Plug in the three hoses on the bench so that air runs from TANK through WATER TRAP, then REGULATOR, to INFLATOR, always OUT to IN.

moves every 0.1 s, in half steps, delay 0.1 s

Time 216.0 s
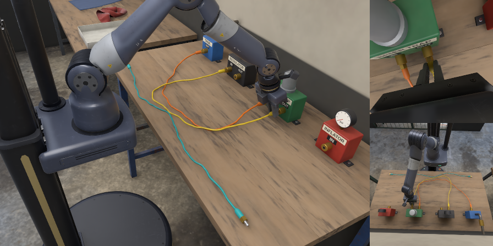C538 R584662471530594515545500411013e503551455

hold
hold
R497498498 B500500500
hold
hold
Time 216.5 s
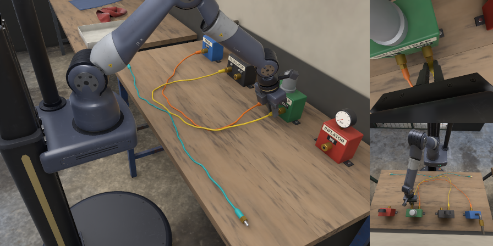C538 R584662471531594515545500411013e503550455

hold
R498498499
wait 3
R498498499500500500513
hold
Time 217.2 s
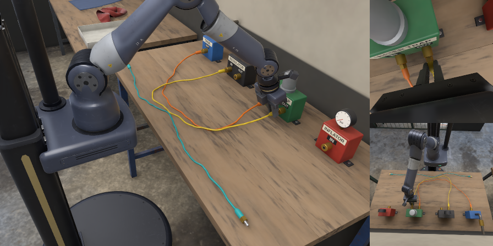C538 R584662471531594516545500411013e503551454

hold
hold
R498498499500500500509
R491484496
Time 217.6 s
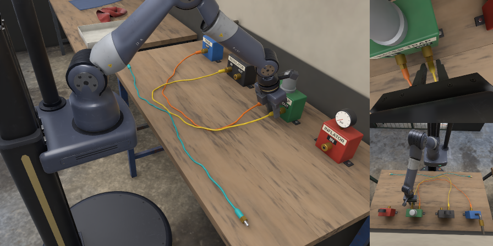C538 R584662471531594516545500411031e503551454

R478460489500500500505
R466444475500508500500
R458444460500520500500
R455458443500530500500
